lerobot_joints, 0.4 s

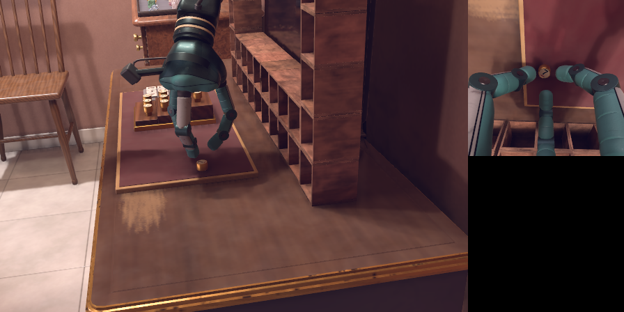R joints 65 23 54 -39 -89 -72, 184 -388 814, 0 1 -100, 98 20 0, 29, tips 0 -23 152, 20 11 153, -19 11 152. Torso joints 804. Base. Camera -482 -825 1143, 80 45 -41, 47 -88 -5
{"j1.pos": 65.1, "j2.pos": 23.1, "j3.pos": 54.0, "j4.pos": -38.7, "j5.pos": -88.8, "j6.pos": -71.9, "grip.pos": 19, "thumb_x.pos": 0.0, "thumb_y.pos": -22.7, "thumb_z.pos": 152.2, "index_x.pos": 19.5, "index_y.pos": 11.3, "index_z.pos": 152.9, "middle_x.pos": -19.4, "middle_y.pos": 11.2, "middle_z.pos": 152.2, "t1.pos": 803.5, "forward.pos": 0.0, "left.pos": 0.0, "turn_left.pos": 0.0}

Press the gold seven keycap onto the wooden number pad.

{"j1.pos": 65.3, "j2.pos": 22.8, "j3.pos": 54.0, "j4.pos": -39.0, "j5.pos": -87.2, "j6.pos": -72.6, "grip.pos": 19, "thumb_x.pos": 0.0, "thumb_y.pos": -22.3, "thumb_z.pos": 152.0, "index_x.pos": 19.5, "index_y.pos": 11.2, "index_z.pos": 152.3, "middle_x.pos": -19.4, "middle_y.pos": 10.9, "middle_z.pos": 152.1, "t1.pos": 803.5, "forward.pos": -0.2, "left.pos": 0.0, "turn_left.pos": 0.0}
